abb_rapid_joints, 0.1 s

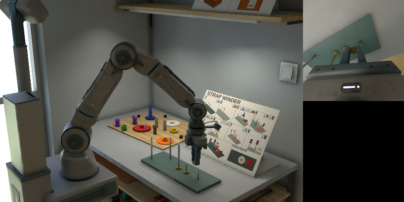R joints 35 26 -6 107 4 47 -20, 435 -302 85, 0 1 -100, -38 -93 -1, 20. Torso joints 486. Base. Camera -577 -1307 793, 59 75 -30, 79 -62 -1
MoveAbsJ [34.6,26.2,-5.5,107.1,3.7,47.0,-19.9], vmax, fine, tool0;
g_MoveTo 19.7;
Set_torso [485.9];
Set_base [0.0,0.0,0.0];

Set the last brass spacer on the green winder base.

MoveAbsJ [37.2,28.0,-5.9,105.6,3.9,46.5,-22.9], vmax, fine, tool0;
g_MoveTo 14.9;
Set_base [0.1,0.0,0.0];
